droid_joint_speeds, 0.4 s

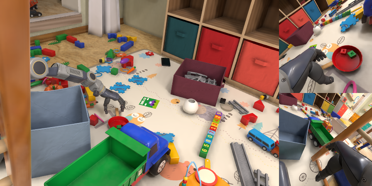R joints -30 6 -2 124 8 -87 0, 356 26 355, 2 15 -99, 79 60 11, 96, tips 15 -12 123, 21 106 124, 4 106 125, -13 107 122, -28 104 102. L joints 65 37 42 26 22 -31 -65, 280 719 59, 14 4 -99, -54 -84 -11, 73, tips 15 -3 124, 21 -90 125, 4 -91 125, -12 -91 122, -27 -93 108. Torso joints 8. Camera 1129 -40 907, -56 63 -54, 72 69 7

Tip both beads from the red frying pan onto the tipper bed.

[0.00, 0.00, 0.00, 0.00, 0.00, 0.00, 0.00, 0.00, 0.000, 0.000, 0.000, 0.000, 0.000, 0.000, 0.000, 0.000, 0.000, 0.000, 0.000, 0.000, 0.000, 0.000, 0.000, -0.07, 0.01, 0.00, 0.02, -0.30, 0.10, 0.45, 0.24, 0.000, 0.000, 0.000, 0.000, 0.000, 0.000, 0.000, 0.000, 0.000, 0.000, 0.000, 0.000, 0.000, 0.000, 0.000, 0.000]
